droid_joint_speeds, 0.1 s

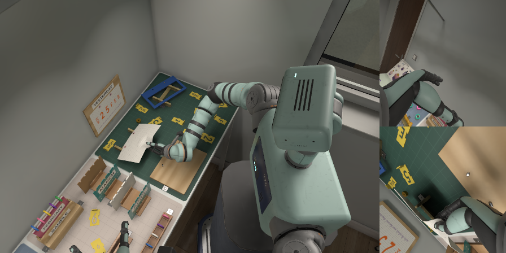R joints 25 49 -66 101 9 -88 -48, 455 -324 75, 89 -44 6, 6 -3 -100, 0, tips 13 33 104, 20 43 106, 6 44 105. L joints 74 100 -40 128 -119 45 -63, 452 202 627, 44 -85 -28, -89 -45 -1, 81, tips 13 10 103, 18 -89 104, 3 -89 105. Torso joints 360. Base. Camera 286 329 1196, -1 -55 -83, -100 2 0

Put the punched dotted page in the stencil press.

[-0.39, -0.16, 0.01, 0.38, -0.30, -0.62, 0.22, 1.00, 0.000, 0.000, 0.000, 0.000, 0.000, 0.000, 0.000, 0.000, 0.000, 0.00, 0.00, 0.00, 0.00, 0.00, 0.00, 0.00, 0.00, 0.000, 0.000, 0.000, 0.000, 0.000, 0.000, 0.000, 0.000, 0.000, 0.000, 0.000, 0.000, 0.00]
